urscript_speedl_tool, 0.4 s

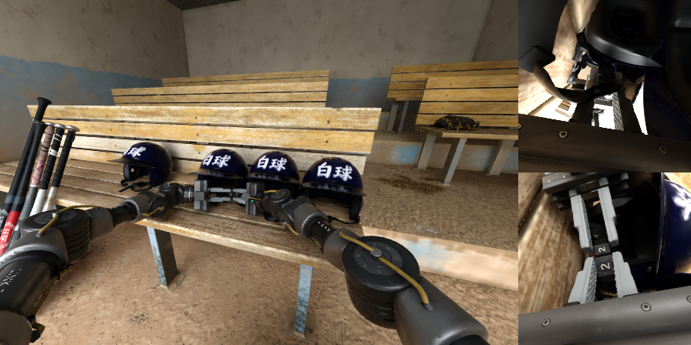R -85 323 640, -74 18 65, 5 -95 31, 22. L -120 320 635, 100 5 8, 2 -95 30, 22. Head 18 20. Camera 380, 0 34 94, 100 0 0

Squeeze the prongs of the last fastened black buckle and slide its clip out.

speedl(in_tool([0.000, 0.000, 0.000, 0.00, 0.00, 0.00]), a=5) # right
rq_move(255) # right
speedl(in_tool([0.001, 0.001, -0.001, 0.00, 0.00, 0.00]), a=5) # left
rq_move(169) # left
set_head([0.00, 0.00])
